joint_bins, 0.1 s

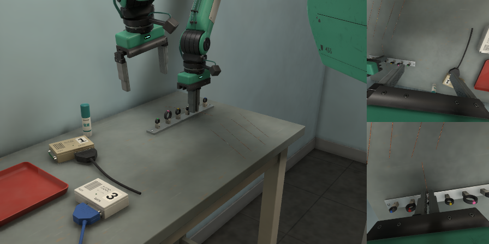R joints -26 107 -32 122 66 -32 99, 288 -515 37, 0 0 -100, 81 58 1, 6. L joints 99 -23 -110 64 115 -66 20, 475 -304 215, -10 -14 -99, 86 49 -15, 110. Torso joints 762. Camera 631 624 499, -24 -89 -39, -97 26 1

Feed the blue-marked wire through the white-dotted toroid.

129 130 127 129 129 129 128 35 128 128 128 128 128 128 128 255 128
